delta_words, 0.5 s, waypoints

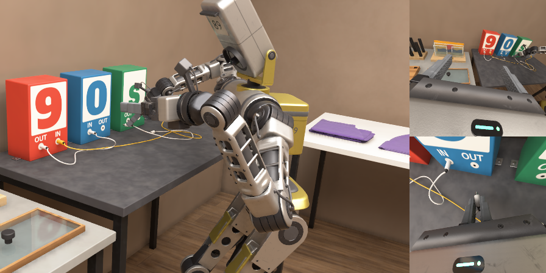R -263 501 1813, -64 77 2, 4 0 100, 11. L -106 227 981, -74 16 66, 67 2 74, 110. Base. Camera 580, 2 28 96, 100 -9 0

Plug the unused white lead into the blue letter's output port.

R left 59 down 14 near 18 cw 21 close 11 L left 1 tipaway 0 B500500500
